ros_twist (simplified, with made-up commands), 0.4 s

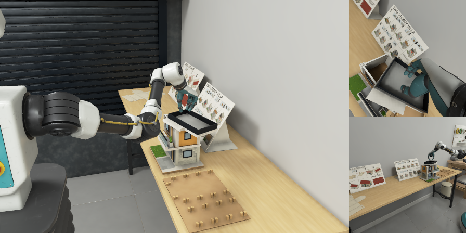R 504 -646 281, 4 7 -100, 49 -87 -4, 29, tips 15 24 124, 24 68 125, 6 69 125, -10 40 66, -21 39 59. Base. Camera -777 -342 788, 91 -18 -38, -19 -98 0

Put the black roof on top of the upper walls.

twist: {linear: {x: -0.001, y: 0.009, z: 0.007}, angular: {x: -0.01, y: 0.00, z: 0.00}}
gripper: {position: 0.010}
thumb: {thumb_x: 0.003, thumb_y: 0.036, thumb_z: -0.009}
index: {index_x: -0.002, index_y: -0.021, index_z: -0.004}
middle: {middle_x: 0.000, middle_y: -0.018, middle_z: -0.007}
ring: {ring_x: 0.000, ring_y: -0.001, ring_z: -0.009}
little: {little_x: 0.001, little_y: -0.001, little_z: -0.007}
cmd_vel: {linear: {x: 0.008, y: -0.067}, angular: {z: 0.000}}
